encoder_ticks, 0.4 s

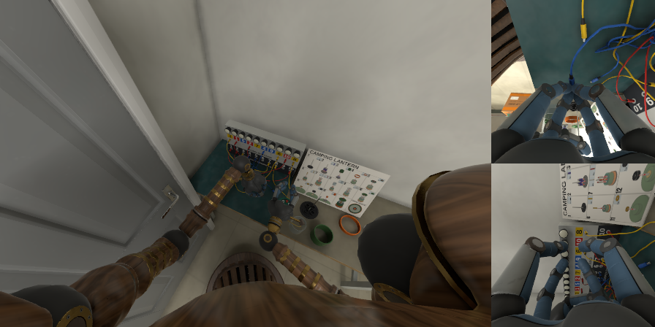R joints -34 -35 -1 114 -94 -72 -33, 450 -304 216, 80 -60 0, 42 57 -71, 35, tips 0 -27 179, 28 0 179, 0 27 179, -28 0 179. L joints 7 20 -54 93 35 -93 -111, 497 -174 111, -13 -35 -93, 94 26 -23, 0, tips 0 10 180, 13 -3 181, 0 -8 179, -10 0 179. Torso joints 549. Base. Head -10 54. Camera 105 -15 983, 57 -11 -81, -18 -98 0
1658,1653,2037,3342,974,1228,1668,35,0,-27,179,28,0,179,0,27,179,-28,0,179,2131,2271,1431,3103,2450,994,790,0,0,10,180,13,-3,181,0,-8,179,-10,0,179,549,0,0,2048,1929,2666

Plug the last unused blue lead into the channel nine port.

1658,1653,2037,3343,974,1228,1668,35,0,-27,179,28,0,179,0,27,179,-28,0,179,2123,2250,1459,3185,2380,996,970,0,0,-23,156,-34,0,141,0,36,141,33,0,142,549,0,0,2048,1929,2665
